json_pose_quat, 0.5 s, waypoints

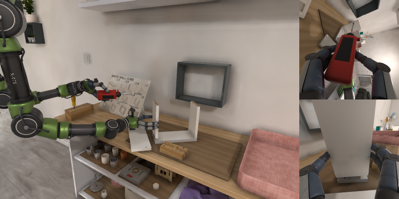R 580 -506 899, 68 -73 1, -73 -68 1, 93, tips 0 -54 145, 12 56 147, -12 56 147. L 513 -231 1019, 38 -87 -31, -28 -43 86, 35, tips 0 19 141, 12 -33 148, -12 -33 148. Base. Camera -199 -1005 1314, 79 53 -30, 56 -83 1
{"right": {"position": [0.580, -0.506, 0.899], "rotation": [0.287, 0.645, -0.280, 0.651], "gripper": 0.093, "thumb": [0.000, -0.054, 0.145], "index": [0.012, 0.056, 0.147], "middle": [-0.012, 0.056, 0.147]}, "left": {"position": [0.513, -0.231, 1.019], "rotation": [0.535, 0.810, -0.013, 0.241], "gripper": 0.035, "thumb": [0.000, 0.019, 0.141], "index": [0.012, -0.033, 0.148], "middle": [-0.012, -0.033, 0.148]}, "base": [0.000, 0.000, 0.000]}

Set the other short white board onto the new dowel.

{"right": {"position": [0.579, -0.505, 0.885], "rotation": [0.284, 0.646, -0.283, 0.650], "gripper": 0.078, "thumb": [0.000, -0.012, 0.139], "index": [0.012, 0.021, 0.144], "middle": [-0.012, 0.020, 0.144]}, "left": {"position": [0.513, -0.231, 1.020], "gripper": 0.020, "thumb": [0.000, -0.012, 0.122], "index": [0.012, 0.002, 0.136], "middle": [-0.012, 0.001, 0.136]}}
